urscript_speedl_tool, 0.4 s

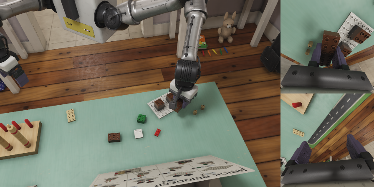R -521 610 590, 0 100 0, -85 0 52, 94. L 133 727 535, 0 100 0, -76 0 65, 30. Base. Camera 805, -4 78 62, 100 5 0

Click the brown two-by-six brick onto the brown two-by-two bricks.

speedl(in_tool([0.000, 0.000, 0.000, 0.00, 0.00, 0.00]), a=5) # right
rq_move(0) # right
speedl(in_tool([0.023, 0.139, 0.003, -0.01, 0.00, 0.65]), a=5) # left
rq_move(255) # left
set_base([0.000, 0.000, 0.000])
